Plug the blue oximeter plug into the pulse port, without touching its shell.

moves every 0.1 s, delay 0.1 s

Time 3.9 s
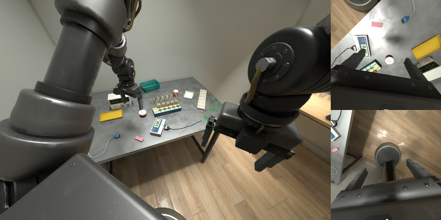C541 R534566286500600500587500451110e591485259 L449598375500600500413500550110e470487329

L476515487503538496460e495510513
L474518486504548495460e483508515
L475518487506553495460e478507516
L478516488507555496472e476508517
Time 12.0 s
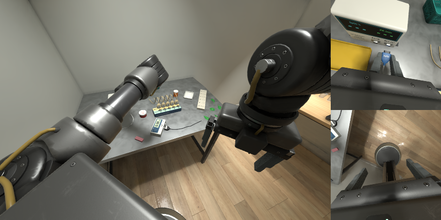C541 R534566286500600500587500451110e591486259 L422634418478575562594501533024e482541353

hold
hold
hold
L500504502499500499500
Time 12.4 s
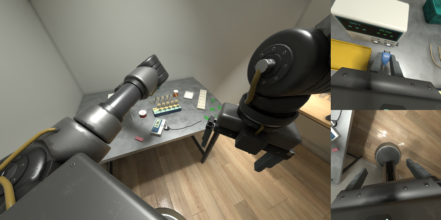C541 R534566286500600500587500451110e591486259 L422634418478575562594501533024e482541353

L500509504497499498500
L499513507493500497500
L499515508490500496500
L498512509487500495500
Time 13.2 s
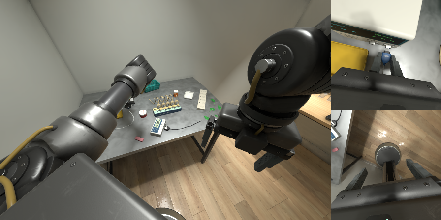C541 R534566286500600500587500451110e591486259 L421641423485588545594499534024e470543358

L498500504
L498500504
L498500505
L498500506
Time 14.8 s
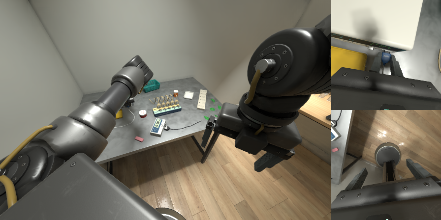C541 R534566286500600500587500451110e591486259 L420640426485588544594499534024e467544359

L501500497
hold
hold
hold
L500499499500500500500
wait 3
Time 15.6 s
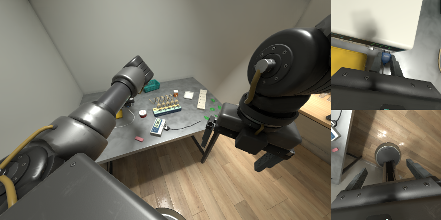C541 R534566286500600500587500451110e591486259 L420641426484588545594499534024e467544359

L500499500
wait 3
L500500500500500500523
hold
hold
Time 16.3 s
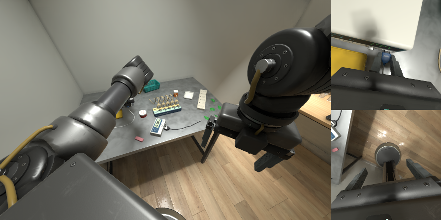C541 R534566286500600500587500451110e591486259 L420640427485588544594499534027e467544359

hold
L500498498
L502492495
L504484491
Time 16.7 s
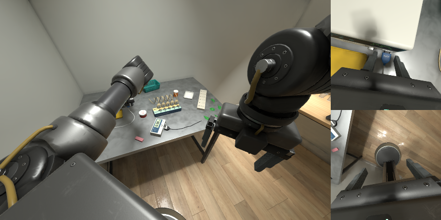C541 R534566286500600500587500451110e591486259 L420640426485588544594499534047e467544359

L505475486
L506468481
L508466478
L508469478499500500500
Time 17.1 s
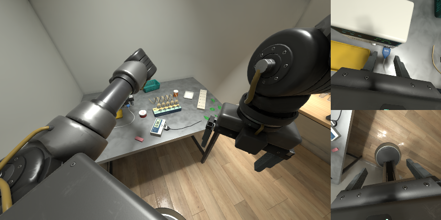C541 R534566286500600500587500451110e591486259 L422632421485588545594499534047e472536356

L507474479
L505480483
L503489490
hold
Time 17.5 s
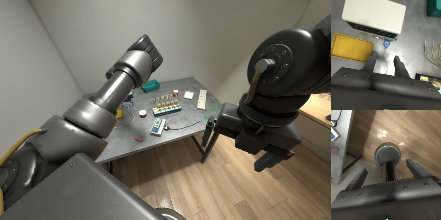C541 R534566286500600500587500451110e591486259 L425621413485588544594500534047e478526352

L500500499
hold
L500500500
hold
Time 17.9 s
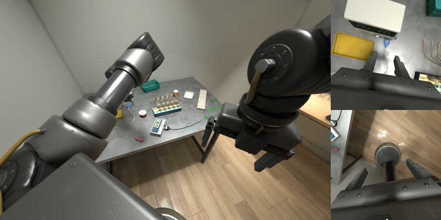C541 R534566286500600500587500451110e591486259 L425620412485589544594500534047e478525351

hold
hold
hold
hold
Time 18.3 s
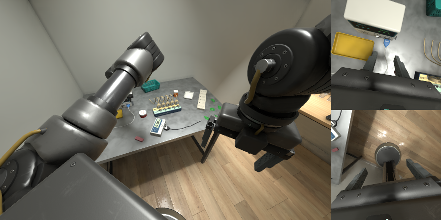C541 R534566286500600500587500451110e591486259 L425620412485589544594500534047e478525351

hold
hold
hold
hold
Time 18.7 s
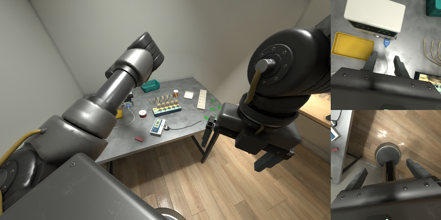C541 R534566286500600500587500451110e591486259 L425620412485589544594500534047e478525351

done
